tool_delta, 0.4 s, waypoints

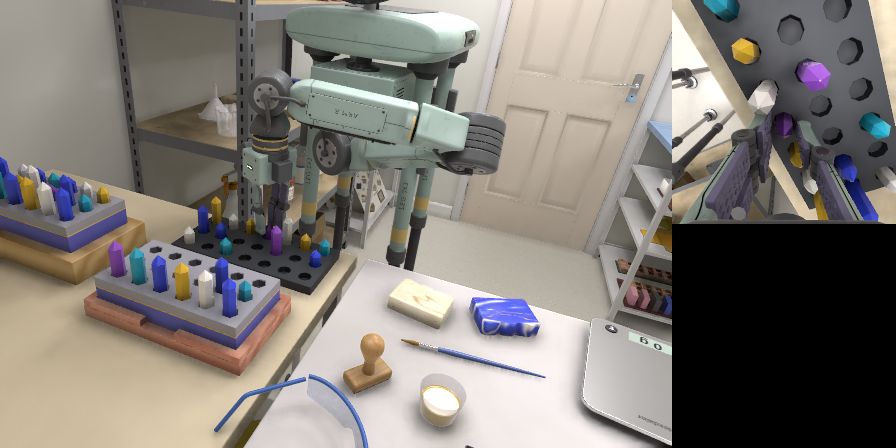R -92 419 775, 0 100 0, -73 1 -69, 25. Base. Camera 1370, 4 47 88, 100 -9 0

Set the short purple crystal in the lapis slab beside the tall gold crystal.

R500500510500500500488 B500500500
